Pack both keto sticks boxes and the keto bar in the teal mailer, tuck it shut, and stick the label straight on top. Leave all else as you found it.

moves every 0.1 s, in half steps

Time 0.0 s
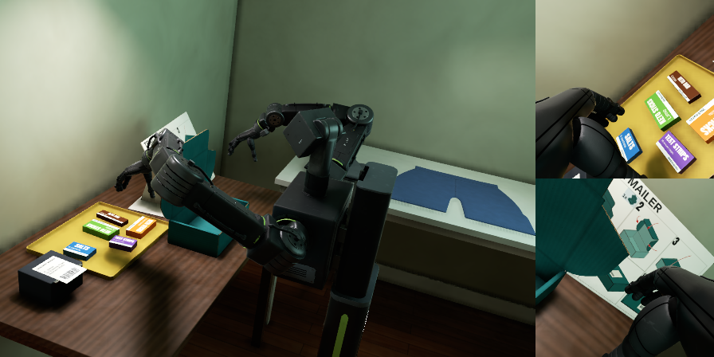C524 R499675692500600500406500533081t513490603i518589604m503590605r489590602l476588586e596624676 L424675597500600500594500467081t513510603i518411604m503410605r489410602l476412586e464625515

R501498498 L501498498
R501496498 L501496498
R503488497e499490502 L501490498e499492502
R501478496e499478502 L501478496e500480500
R501466496e497466500 L501466496e500468500
R501454496e497456500 L501454496e500458500
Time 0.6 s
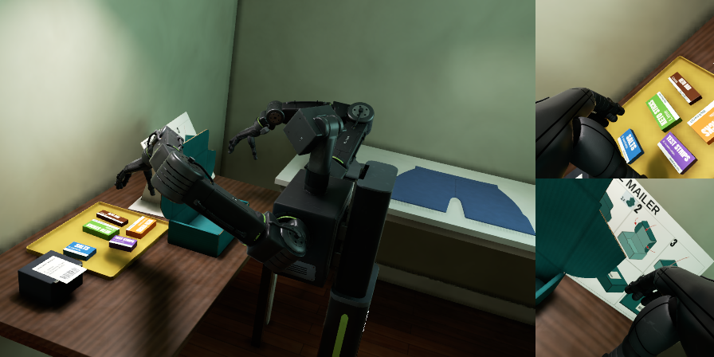C524 R499673692500600500406500533081t513490603i518589604m503590605r489590602l476588586e596622676 L424673597500600500594500467081t513510603i518411604m503410605r489410602l476412586e464622515

R501442498e499450502 L501444498e500450500
R501432498e499444502 L501432498e502442501
R501430498e499442502 L501432498e502440501
R503434497e499442502 L503434497e500442500
R503438497e499442502 L503440497e500442500
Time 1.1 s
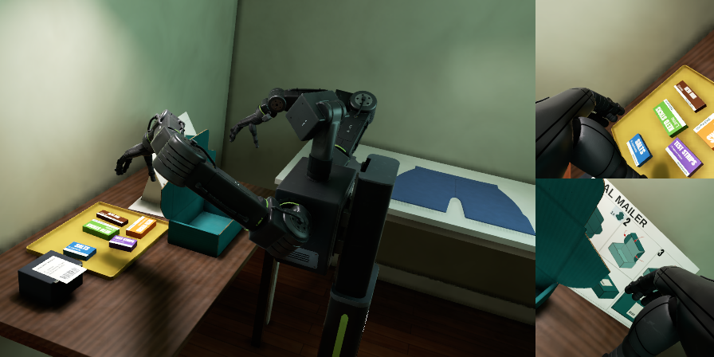C524 R499661692500600500406500533081t513490603i518589604m503590605r489590602l476588586e596612676 L424661598500600500594500467081t513510603i518411604m503410605r489410602l476412586e464611515

R503440497e499442502 L501442496e499442502
R501440498e497440500 L500440497e499442502
R501440498e497440500 L501438498e499442502
R501442498e497442500 L503440497e499444502
R501444496e499444502 L503444497e499444502
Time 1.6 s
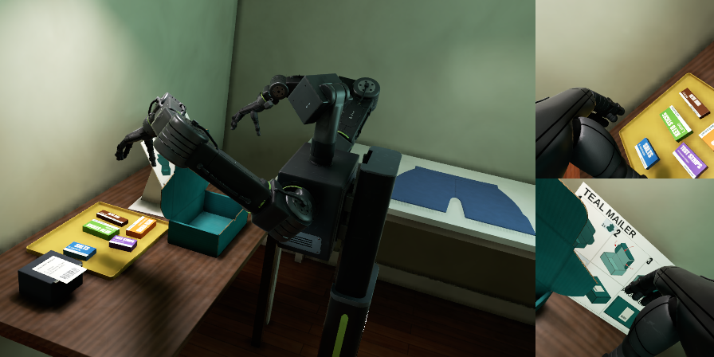C524 R499649692500600500406500533081t513490603i518589604m503590605r489590602l476588586e596600676 L424649598500600500594500467081t513510603i518411604m503410605r489410602l476412586e464600515

R501442496e499444502 L503444497e500444500
R501442496e499444502 L500444497e499444502
R501440498e499442502 L501442498e499444502
R501440498e499442502 L503440497e499442502
R501440498e499442502 L503440497e500442500
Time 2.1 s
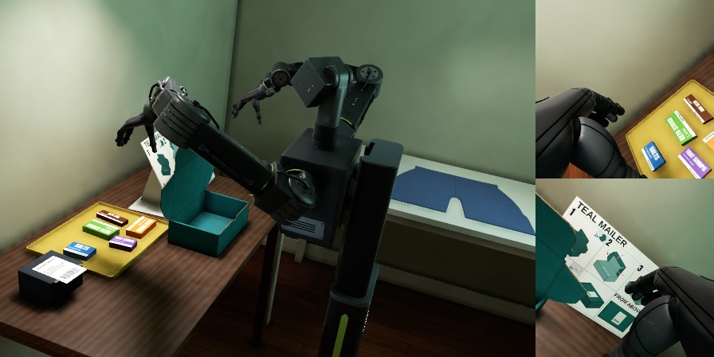C524 R499638692500600500406500533081t513490603i518589604m503590605r489590602l476588586e596589676 L424638598500600500594500467081t513510603i518411604m503410605r489410602l476412586e464589515

R503440497e499442502 L501440496e500442500
R503440497e499442502 L501440496e499444502
R501440496e497442500 L501440496e499444502
R501442496e497444500 L501444498e499446502
R501444496e497444500 L501444498e499446502
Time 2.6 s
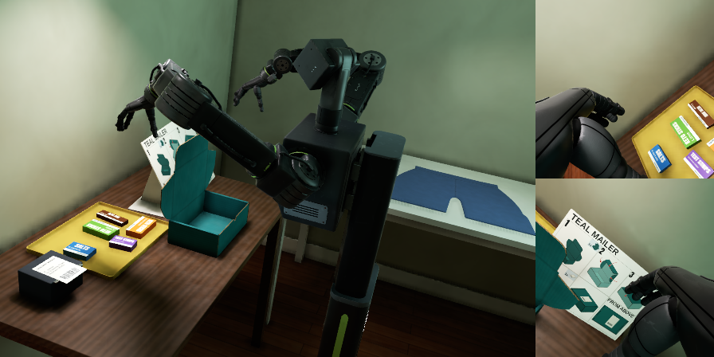C524 R499628692500600500406500533081t513490603i518589604m503590605r489590602l476588586e596578676 L424628597500600500594500467081t513510603i518411604m503410605r489410602l476412586e464577515

R503444497e499444502 L501446498e499446502
R501444498e499444502 L503444497e499444502
R501446498e497444503 L501446496e499444502
R503452497e497444503 L501452496e497446500
R503462497e497452503 L501462496e497456500
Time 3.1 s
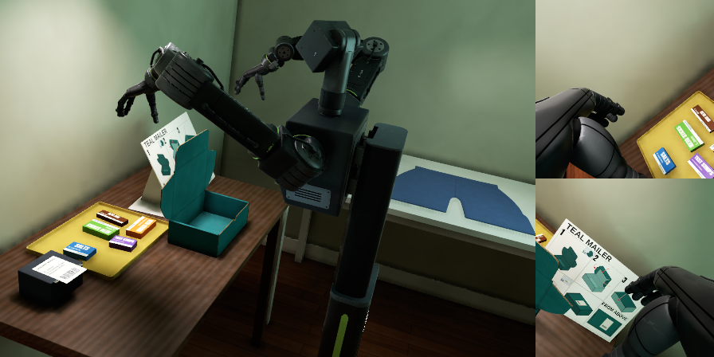C524 R499616692500600500406500533081t513490603i518589604m503590605r489590602l476588586e596567676 L424616598500600500594500467081t513510603i518411604m503410605r489410602l476412586e464566515

R501474496 L503476497e499470502
Le499486502
hold
hold
hold
hold
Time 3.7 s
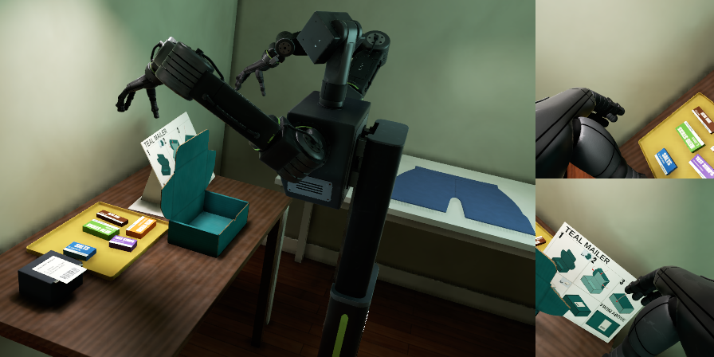C524 R499614692500600500406500533081t513490603i518589604m503590605r489590602l476588586e596562676 L424614598500600500594500467081t513510603i518411604m503410605r489410602l476412586e463563515

R497494500502500504500
R486488507508502512500e502518513
R468476512516504527500e504538522
R449456516523504544500e505560534
R431436512527504558500e501574541
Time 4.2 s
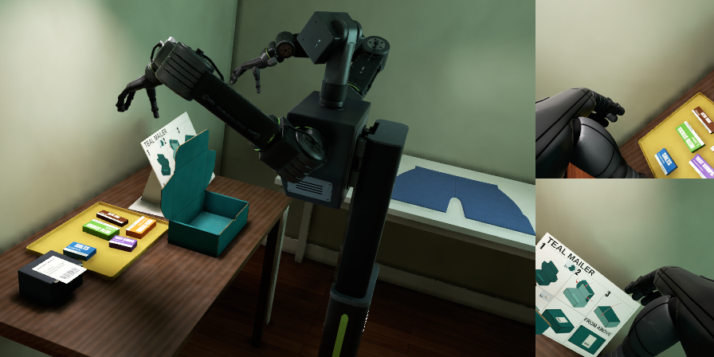C524 R493610695485599508407483534081t513490603i518589604m503590605r489590602l476588586e597567679 L424614598500600500594500467081t513510603i518411604m503410605r489410602l476412586e463563515

R422414504527502569500e496580544
R423400491525498575500e490584545
R435398480520494571500
R452412476515492559500
R470438479510494540500
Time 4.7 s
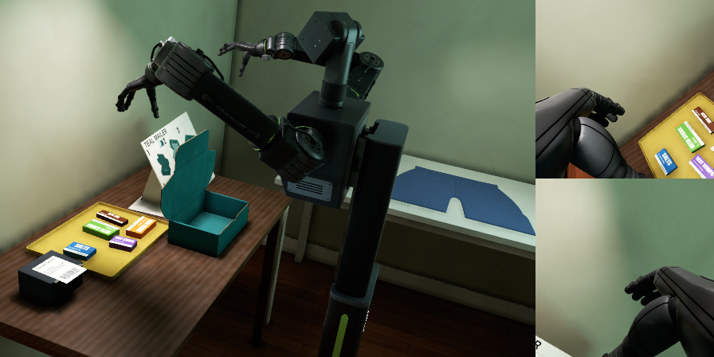C524 R479592694445581520424441527081t513490603i518589604m503590605r489590602l476588586e595581686 L424614598500600500594500467081t513510603i518411604m503410605r489410602l476412586e464563515

R486464485
hold
hold
hold
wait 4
R502496494
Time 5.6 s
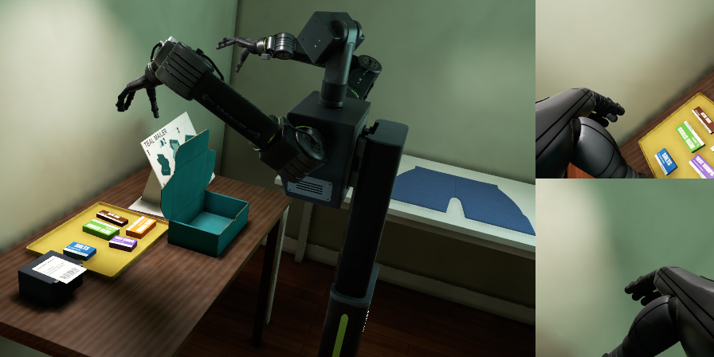C524 R477589693440577521428436526081t513490603i518589604m503590605r489590602l476588586e594584688 L424614598500600500594500467081t513510603i518411604m503410605r489410602l476412586e463563515

hold
hold
R504498495
hold
hold
hold
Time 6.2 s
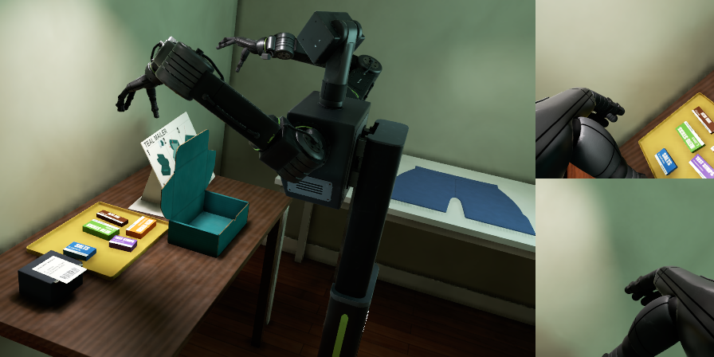C524 R478588693440577521428436526081t513490603i518589604m503590605r489590602l476588586e595584687 L424613598500600500594500467081t513510603i518411604m503410605r489410602l476412586e463563515

B502499497
B510497487
B521493470
R495504503500500500500 B532489454
R492506509 L492504509 B541485442
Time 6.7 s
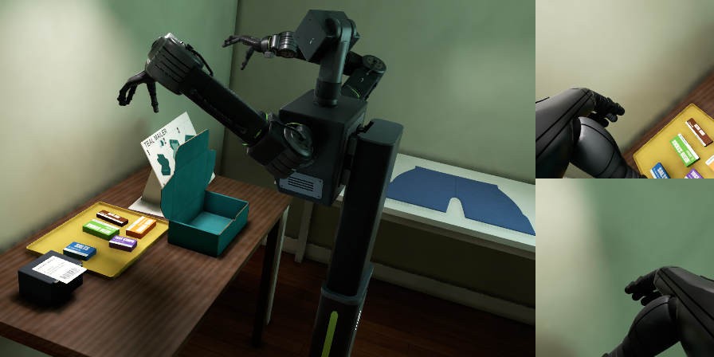C524 R483588703441577526430436531081t513490603i518589604m503590605r489590602l476588586e598585690 L421613613500600500591500459081t513510603i518411604m503410605r489410602l476412586e453563529

B546483435
B547482434
B544484438
B537486447
B527490461
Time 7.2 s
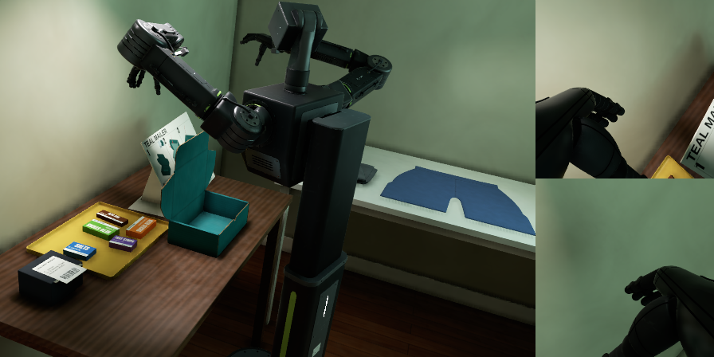C524 R495589735448577537438436546081t513490603i518589604m503590605r489590602l476588586e608584695 L416614660500600499581499441081t513510603i518411604m503410605r489410602l476412586e430562571

B515495479
hold
hold
hold
hold
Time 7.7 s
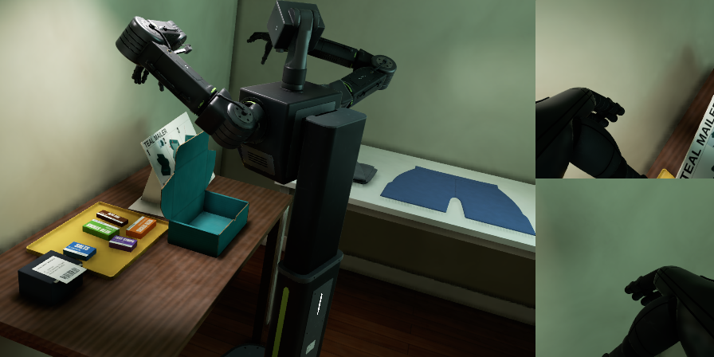C524 R501588740450577541441436548081t513490603i518589604m503590605r489590602l476588586e609584696 L418613669500600500577500437081t513510603i518411604m503410605r489410602l476412586e427562578

hold
hold
hold
hold
hold
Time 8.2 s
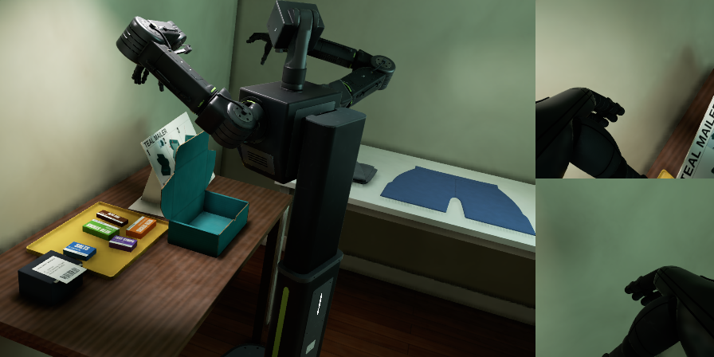C524 R501589741450577540441436549081t513490603i518589604m503590605r489590602l476588586e609584696 L418613670500600500577500437081t513510603i518411604m503410605r489410602l476412586e427563579

hold
hold
hold
L491536476500514500500t500496501i500505501m500505500r500505500l500503502
L481572454500528500500
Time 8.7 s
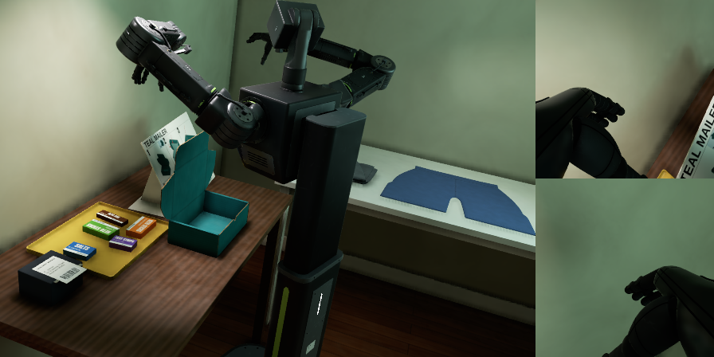C524 R501589741450577540441436549081t513490603i518589604m503590605r489590602l476588586e609584696 L418614670500600500577500436081t513509604i518412605m503412605r490411602l476413586e426563578

L473604437500540500500i500505501m500505500r500505500l500503502
L470616431501546498500t500495501m500501500r500503500l500503502e455568424
L471620430501548498500t500485502i500507501m500503500e461570423
L471622430500548500500t500496501i500501500m500501500e468570424
L474622429500546500500t500488501i500506501m500504500
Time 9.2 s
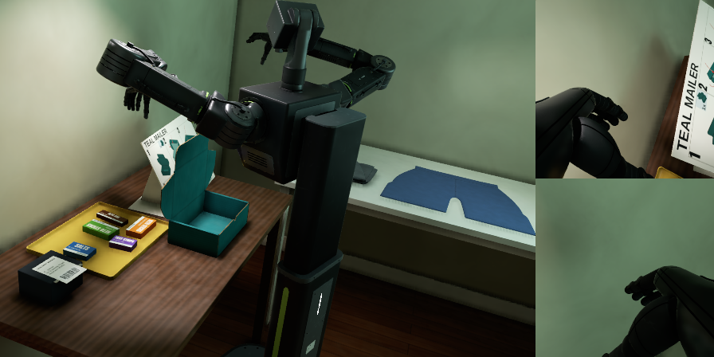C524 R500588741450577540441436549081t513490603i518589604m503590605r489590602l476588586e609584696 L412634659500600500557500418067t513498606i518420606m503417605r490417602l476417589e418576564

L471620430500546500500t500506498i500497499m500501500
L471620430501546498500
L470620428501546498500t500508499
L471622430501546498500
L471622430500548500500t500501500e495576454
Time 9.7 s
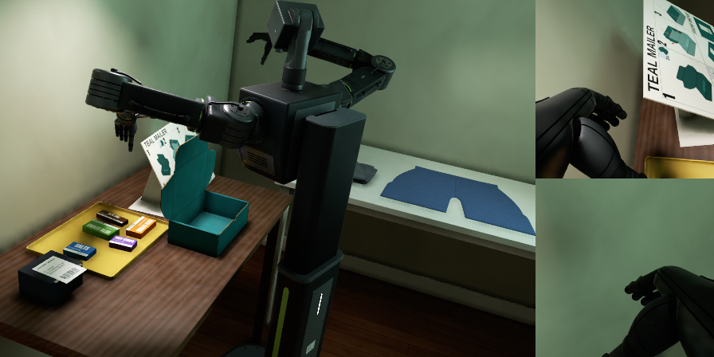C524 R500588741450577540441436549081t513490603i518589604m503590605r489590602l476588586e609584696 L406660644501600500525500403073t513503605i518418605m503418605r490417602l476417589e415590551

L470622431502548501500
L470620431502548501500
L468620430502546501500
L468620430502546501500
L470622431502548501500
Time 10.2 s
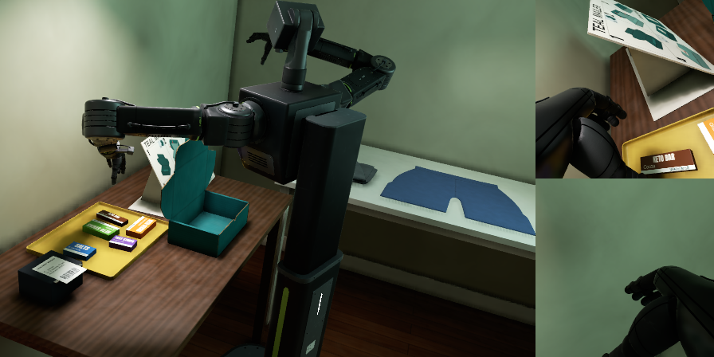C524 R500588741450577540441436549081t513490603i518589604m503590605r489590602l476588586e609585696 L400684631501600500494500400073t513503605i518418605m503418605r490417602l476417589e415607545

L470622431502548501500
L470622431502548501500
L473614434502546501500e513580519
L483584450502534501500e510556519
hold
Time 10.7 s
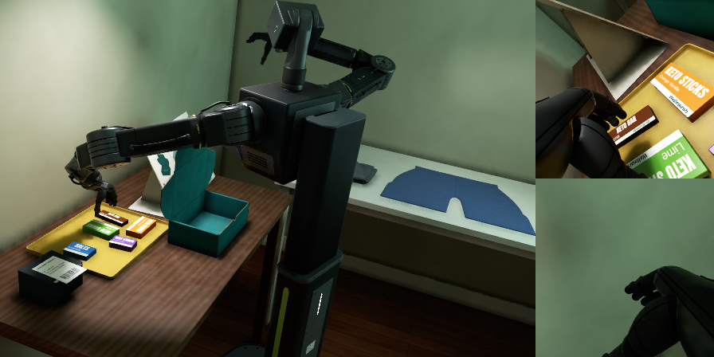C524 R500588741450577541441436549081t513490603i518589604m503590605r489590602l476588586e609584696 L394707619501600500464500407073t513503604i518418605m503418605r490417602l476417589e417624546

hold
hold
hold
hold
L497526500
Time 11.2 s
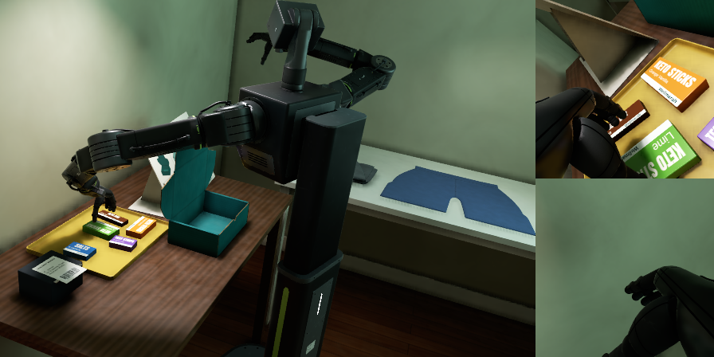C524 R500588741450577541441436549081t513490603i518589604m503590605r489590602l476588586e609584696 L394709617500600500460500408073t513503604i518418605m503418605r490417602l476417589e417625546

L494550500500500503500
L494564500
L497562500
L498556499
L501550498
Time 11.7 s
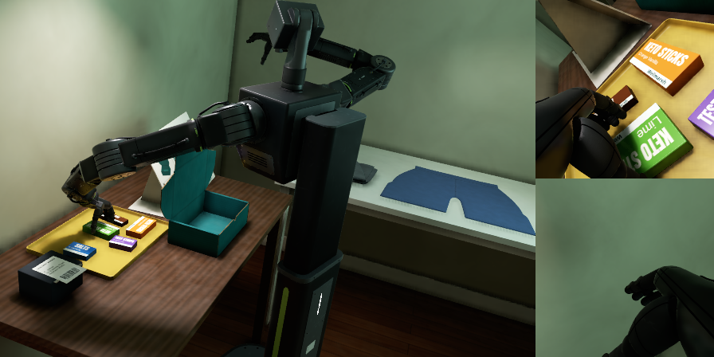C524 R500588741450577541441436549081t513490603i518589604m503590605r489590602l476588586e609584696 L393721618500600500460500408073t513503604i518418605m503418605r490417602l476417589e419632551

L501534498
hold
hold
Lt500497500i500504500m500503500r500503500l500501500
Lt500492500i500509500m500508500r500508500l501505502
